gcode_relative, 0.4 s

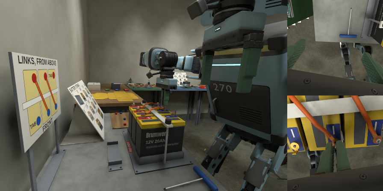R 371 -161 199, 0 1 -100, -3 -100 -1, 8. L 471 176 334, -1 0 -100, -34 -94 0, 110. Base. Camera 751 364 352, -44 -88 -19, -90 44 5

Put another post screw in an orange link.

T1 G91 G1 X0.3 Y0.3 Z-2.3 A0.0 B0.0 C0.0 S0.4
